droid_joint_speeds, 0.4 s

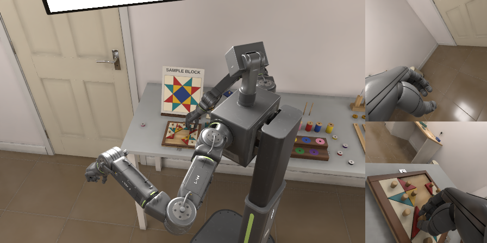R joints 87 55 -121 124 -140 32 -138, 407 -124 35, 0 0 -100, 62 79 0, 5, tips 12 29 104, 20 47 106, 5 46 106, -8 35 50, -18 34 45. L joints 107 114 -92 118 80 -69 17, 360 520 248, 1 0 -100, -98 -21 -1, 17, tips 13 -25 104, 20 -54 105, 5 -54 105, -8 -33 56, -18 -33 50. Torso joints 768. Base. Camera -379 920 1200, 48 -59 -65, -78 -63 -1

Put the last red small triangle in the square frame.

[-0.01, 0.02, -0.01, 0.00, -0.02, -0.01, -0.01, 1.00, 0.000, 0.000, 0.000, 0.000, 0.000, 0.000, 0.000, 0.000, 0.000, 0.000, 0.000, 0.000, 0.000, 0.000, 0.000, 0.00, 0.00, 0.00, 0.00, 0.00, 0.00, 0.00, 0.79, 0.000, 0.000, 0.000, 0.000, 0.000, 0.000, 0.000, 0.000, 0.000, 0.000, 0.000, 0.000, 0.000, 0.000, 0.000, 0.000, 0.000, 0.000, 0.000]
